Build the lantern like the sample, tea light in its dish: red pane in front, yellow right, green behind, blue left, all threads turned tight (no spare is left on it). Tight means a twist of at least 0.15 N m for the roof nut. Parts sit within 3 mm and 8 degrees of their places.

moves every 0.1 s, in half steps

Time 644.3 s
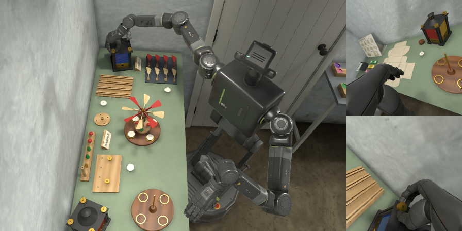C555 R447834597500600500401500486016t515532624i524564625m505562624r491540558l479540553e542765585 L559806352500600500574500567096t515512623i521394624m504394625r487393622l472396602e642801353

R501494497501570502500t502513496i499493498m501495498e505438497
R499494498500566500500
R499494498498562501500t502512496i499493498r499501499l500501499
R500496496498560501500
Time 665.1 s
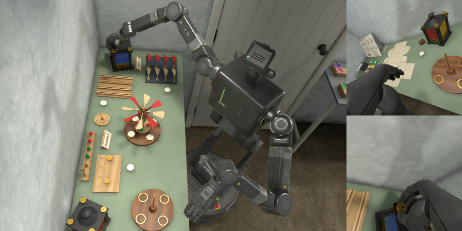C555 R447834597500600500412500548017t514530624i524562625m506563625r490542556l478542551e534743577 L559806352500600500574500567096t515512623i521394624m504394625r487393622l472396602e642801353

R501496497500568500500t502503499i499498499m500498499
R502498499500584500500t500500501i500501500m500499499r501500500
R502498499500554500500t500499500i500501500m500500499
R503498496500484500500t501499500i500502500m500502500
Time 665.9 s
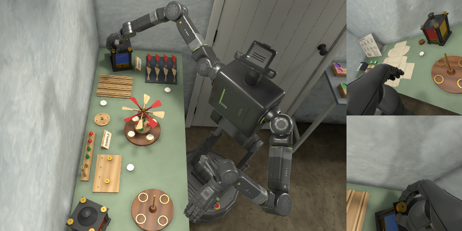C555 R447834597500600501409500541026t514526624i524567626m506567625r491542556l478542551e533742576 L559806352500600500574500567096t515512623i521394624m504394625r487393622l472396602e642801353

R500496500500446500500r499500503l501498502
R502498499500446500500m500501500r499499504l500499503
R502500499500446500500r500498507l500498506
R501498497500442500500t501499500l500499503
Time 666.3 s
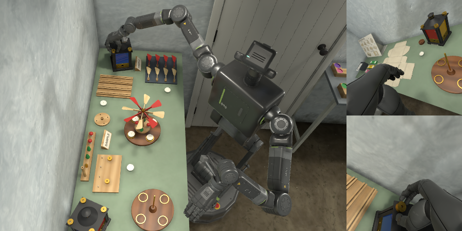C555 R447834598500600500400500505028t514526624i524568626m506568625r490541562l478540556e541753584 L559806352500600500574500567096t515512623i521394624m504394625r487393622l472396602e642801353

R500498496500440500500i499500500r500500504l501498503
R501498497502436499500r500500502l501499503
R499498498502430499500t500502500i500496500m500497500r500500503
R498498496501428502500t500504500i500495500m500495500
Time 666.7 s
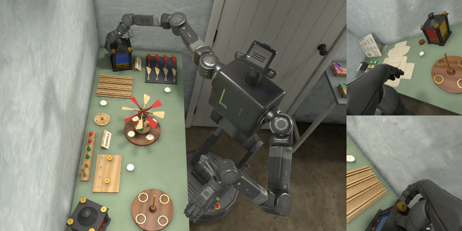C555 R447834598501600500408500461026t515526624i524567626m506567625r490540565l479539559e539766584 L559806352500600500574500567096t515512623i521394624m504394625r487393622l472396602e642801353

R498498496501430502500i500494500m500495500
R501494497501450502500t500504500i500501500m500496500
Rm500500499
Rt501508498i499494498m500496498r500500499
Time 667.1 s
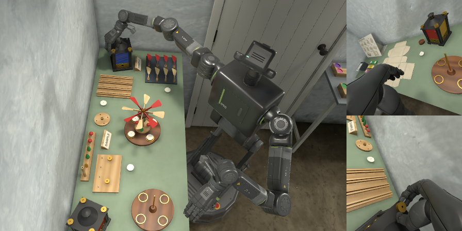C555 R446834598499600500422499437021t515529624i524566626m506564625r490540566l479539559e529771578 L559806352500600500574500567096t515512623i521394624m504394625r487393622l472396602e642801353

Rt502518494i498487496m500491496r500500497l500501498
Rl501500497
R501496497500506500500t502520493i498488497m499489496r500500497l501500497
R503496496500520500500i498488496m499490496r500500497l501501497
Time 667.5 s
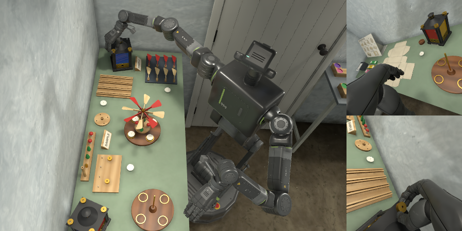C555 R446834598500600500421499439016t514531624i523562625m506561624r490540563l479539556e529771578 L559806352500600500574500567096t515512623i521394624m504394625r487393622l472396602e642801353

R504496498502534499500t503522492i498488496m499490496r500500497l500500498
R504496498502540499500t505526490i498487495m500489495r500500497l500500498
R502496499500542500500t506528488i498485495m500486494r500500497l500500498
R502496499500542500500t507530487m500485493l500501498
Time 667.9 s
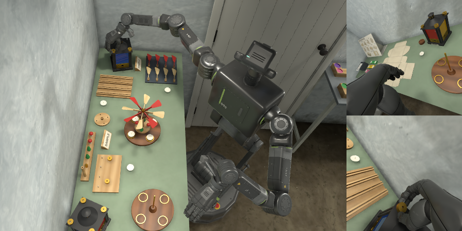C555 R447834597500600500407500463016t512531623i524561625m507563625r491540559l479539553e538768583 L559806352500600500574500567096t515512623i521394624m504394625r487393622l472396602e642801353

R502496499500542500500r500501497l500501498
R502496499500540500500t508529487
R502496499501536502500
R502496499500536500500t509527489r499501499l500501499
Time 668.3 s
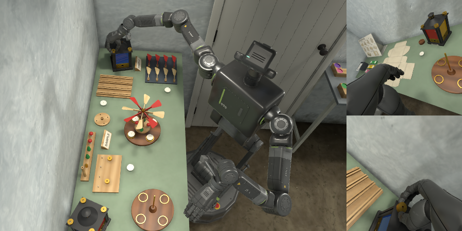C555 R447834597500600500401500488015t511532623i525561625m507563625r491541557l479540552e542762585 L559806352500600500574500567096t515512623i521394624m504394625r487393622l472396602e642801353

R501496497500534500500
R502496499500532500500t510525490i497487495m498485493r499501499
R502496499500526500500i497488495m498486493r500502499l500501500
R502496499500516500500t511524491m499486494
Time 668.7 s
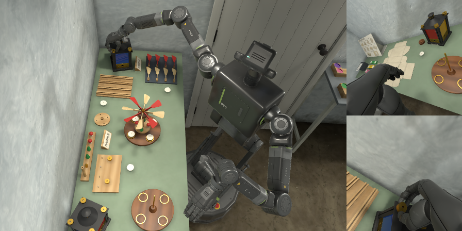C555 R447834597500600500400500508014t512532623i525561625m506562624r490543556l478542551e542755585 L559806352500600500574500567096t515512623i521394624m504394625r487393622l472396602e642801353

Rm500488495
Rt510525490i496487495m500487494
hold
R502496499500502500500t510526489
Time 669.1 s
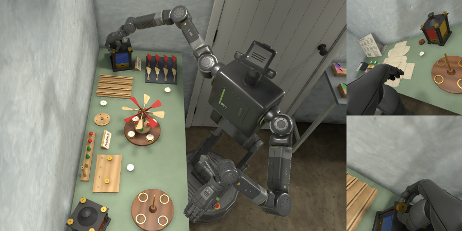C555 R447834597500600500400500509015t514532623i524561625m506562625r490543556l478542551e542755584 L559806352500600500574500567096t515512623i521394624m504394625r487393622l472396602e642801353

R502496499502512499500
R502496499502524499500t510528488i497485494m499486493
R502496499500532500500m499485493e475454477
R501496497500534500500i497484494
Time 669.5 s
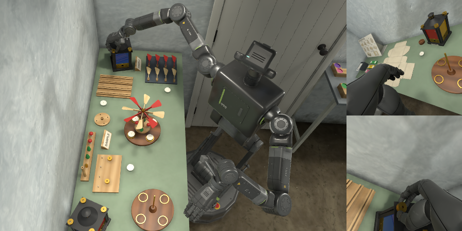C555 R447834597500600500403500524014t515532623i525561625m506562624r490543556l478542551e539749582 L559806352500600500574500567096t515512623i521394624m504394625r487393622l472396602e642801353

R501496497500534500500
R501496497500536500500
R501496497500540500500
R502496499500542500500
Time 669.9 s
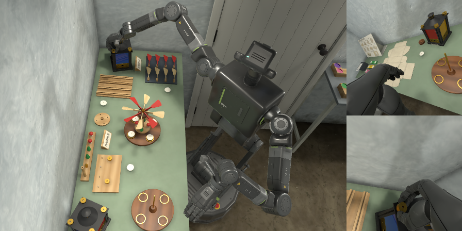C555 R447834597500600501412500547014t514532623i525561625m506562624r490543556l478542551e533741576 L559806352500600500574500567096t515512623i521394624m504394625r487393622l472396602e642801353

R502496499501532502500
hold
hold
Rt511526489i496487495m499486493
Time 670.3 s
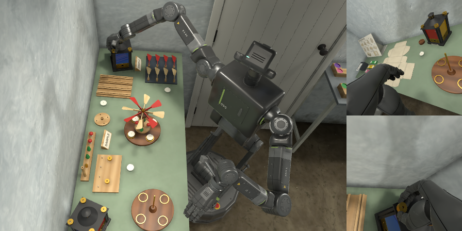C555 R447834597500600501417499556014t514532623i525560625m506562625r490543556l478542551e530739573 L559806352500600500574500567096t515512623i521394624m504394625r487393622l472396602e642801353

hold
Rt507516494i497492497m500491496
R502496499500500500500t501503500i500498500m501499500
Rt500499500i501501500m501501500
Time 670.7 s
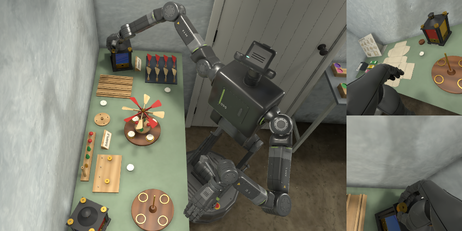C555 R447834597500600501417499555016t513531624i525561625m506563625r490543556l478542551e530739573 L559806352500600500574500567096t515512623i521394624m504394625r487393622l472396602e642801353

Rt500499500i501501500m500501500
R502496499499500498500t501499500i500502500m500502500
Rt501498500i500502500m500502500
Rt501493500i500508500m500507500r500498502l500499502
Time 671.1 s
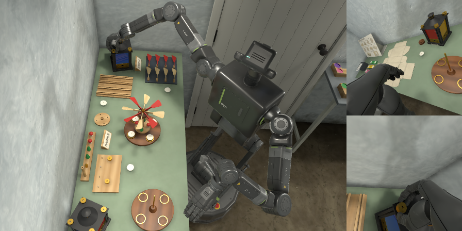C555 R447834597500600500417500555021t514529624i526564625m506565625r490543556l478542551e530740573 L559806352500600500574500567096t515512623i521394624m504394625r487393622l472396602e642801353

R502498499t501493500i498509500m500505500r500497504
Rt501495500i498507500m500504500r500498507l501498505
Ri498502500l500499503
R501492497t501500501r500500503l501498504
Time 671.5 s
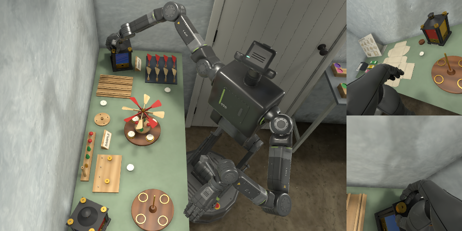C555 R447834597501600500417500556033t515523624i524572625m506570625r490541563l478540556e530740573 L559806352500600500574500567096t515512623i521394624m504394625r487393622l472396602e642801353

R501480497i500499500r500500502l501498503
R501466497r500500502l501499503
R503456496r500500502
R503454496r500500502
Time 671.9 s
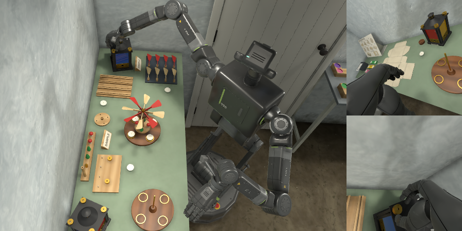C555 R447827597500600500417500555033t515523625i524571625m506570625r490541565l479539559e532737574 L559806352500600500574500567096t515512623i521394624m504394625r487393622l472396602e642801353

R504458498l500500501
R501470497
hold
hold
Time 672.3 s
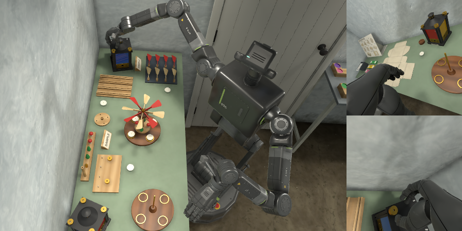C555 R447823597500600500417500555033t515523625i524571625m506570625r490541566l479539560e535734574 L559806352500600500574500567096t515512623i521394624m504394625r487393622l472396602e642801353

hold
hold
hold
Re508514512
Re518526522
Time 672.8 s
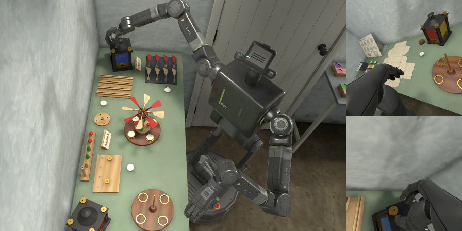C555 R447823597500600500417500555033t515523625i524571625m506570625r490541566l479539560e535735575 L559807352500600500574500567096t515512623i521394624m504394625r487393622l472396602e642801353

Re521534528
Re520536526
R502496499e519536524
Re518538522
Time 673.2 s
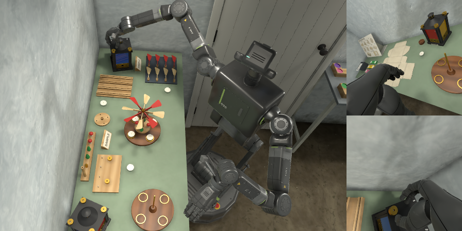C555 R447823597500600500417500555033t515523625i524571625m506570625r490541566l479539560e539742580 L559806352500600500574500567096t515512623i521394624m504394625r487393622l472396602e642801353

Re517538521
Re513540518
Re513540516
Re510544515
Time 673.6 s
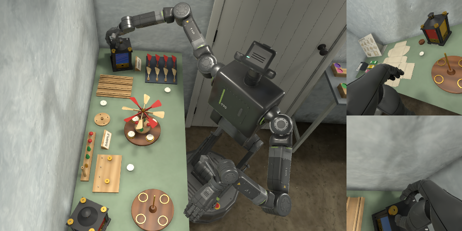C555 R447823597500600500417500555033t515523625i524571625m506570625r490541566l479539560e543750584 L559806352500600500574500567096t515512623i521394624m504394625r487393622l472396602e642801353

Re509542513
Re505542511
Re509540509
Re506546508
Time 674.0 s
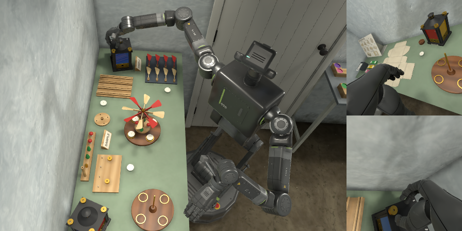C555 R447823597500600500417500555033t515523625i524571625m506570625r490541566l479539560e545758586 L559806352500600500574500567096t515512623i521394624m504394625r487393622l472396602e642801353

Re505544506
Re504544504
Re504542503
Re501542502
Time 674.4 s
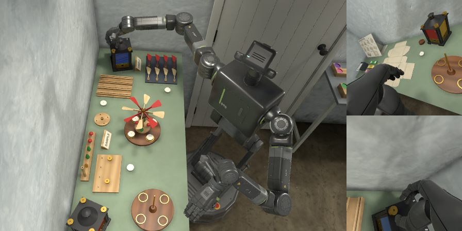C555 R447823597500600500417500555033t515523625i524571625m506570625r490541566l479539560e546767587 L559806352500600500574500567096t515512623i521394624m504394625r487393622l472396602e642801353

Re502544499 Le496504500
Re501546497
Re497548495
Re499544494
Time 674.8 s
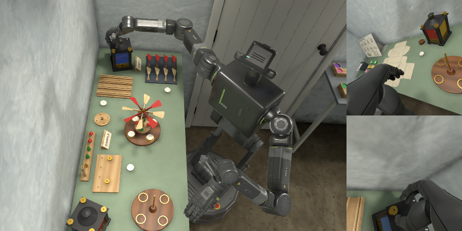C555 R447822597500600500417500555033t515523625i524571625m506570625r490541566l479539560e546776587 L559806352500600500574500567096t515512623i521394624m504394625r487393622l472396602e642801353

hold
hold
hold
R502500481500498500500t500498500i500501500m500502500
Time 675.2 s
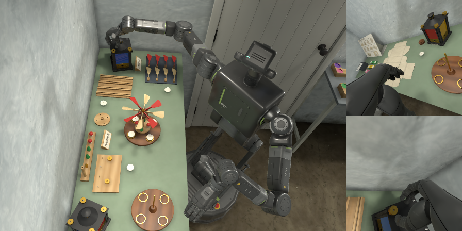C555 R447823597500600500417500555033t515523625i524571625m506570625r490541566l479539560e546779586 L559806352500600500574500567096t515512623i521394624m504394625r487393622l472396602e642801353

R502504459500496500500
R504508433500492500500
R505512412500488500500i500501500e497504499
R506514396500486500500e496508497
